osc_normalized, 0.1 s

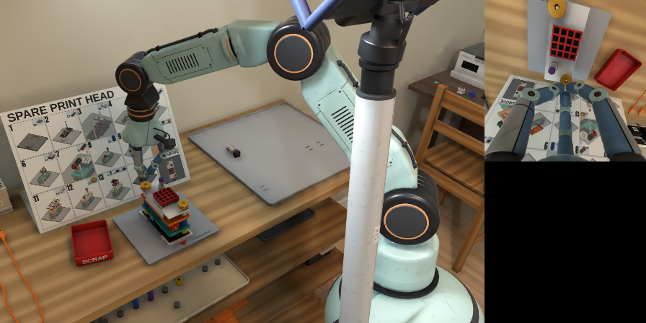R 473 301 153, 0 0 -100, 32 95 0, 4, tips 0 -10 147, 9 5 147, -9 5 147. Base. Camera -354 725 826, 61 -54 -57, -63 -77 6

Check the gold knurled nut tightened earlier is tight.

[0.002, 0.003, -0.034, 0.001, 0.000, 0.019, 0.94, 0.000, 0.000, 0.000, 0.000, 0.000, 0.000, 0.000, 0.000, 0.000, 0.000, 0.000, 0.000]
